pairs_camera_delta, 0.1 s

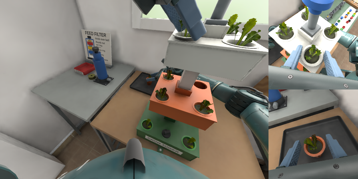R 117 -88 688, -72 9 69, 52 -57 63, 61. L 105 -121 184, 73 47 51, 8 67 -74, 52. Base. Head 0 42. Camera 465, 0 -74 -67

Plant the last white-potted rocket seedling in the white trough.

R: position x=+0 y=+2 z=+1 rotation rx=+0.0 ry=+0.1 rz=+0.0 | L: position x=+0 y=+1 z=+1 rotation rx=-0.1 ry=-0.1 rz=+0.0 grip=-2 | base forward=+0 left=+0 turn_left=+0.0 | head pan=+0.0 tilt=-0.1
